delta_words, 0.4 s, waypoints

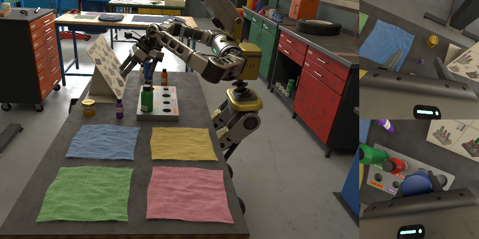R -134 494 1458, -27 94 -21, -61 0 79, 44. L -216 413 1226, -63 77 -14, -23 0 97, 82. Base. Camera 1474, 3 46 89, 100 -6 0

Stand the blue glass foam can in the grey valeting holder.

R down 21 away 1 cw 1 close 5 L right 0 tipaway 0 B500500500
